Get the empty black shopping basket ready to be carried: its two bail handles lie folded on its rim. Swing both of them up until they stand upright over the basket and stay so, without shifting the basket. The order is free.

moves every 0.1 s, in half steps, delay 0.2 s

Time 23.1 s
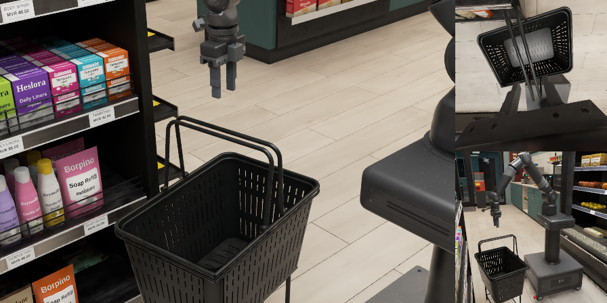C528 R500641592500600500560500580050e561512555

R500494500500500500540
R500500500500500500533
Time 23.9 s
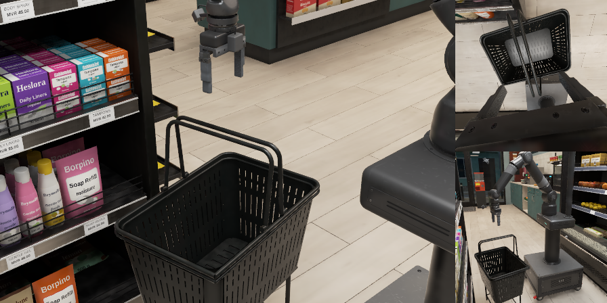C528 R500637592500600500560500580110e563510553

hold
hold
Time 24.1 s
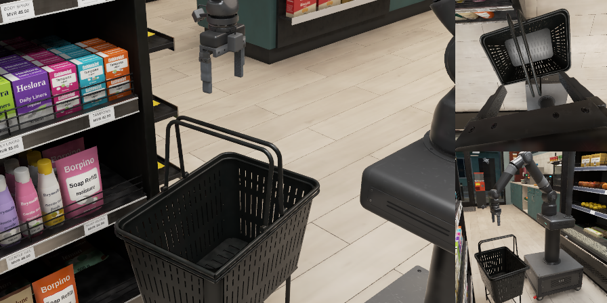C528 R500637592500600500560500580110e563510553

hold
hold
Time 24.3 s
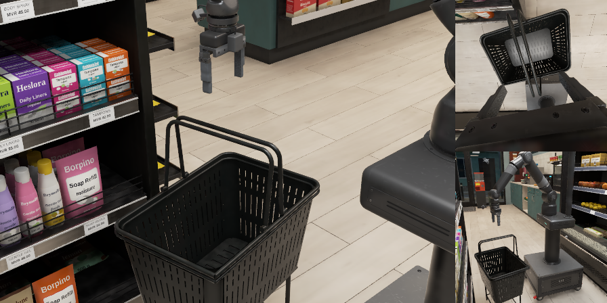C528 R500637592500600500560500580110e563510553

hold
hold
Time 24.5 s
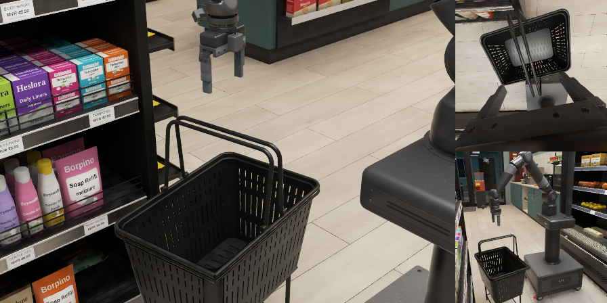C528 R500637592500600500560500580110e563511553

done
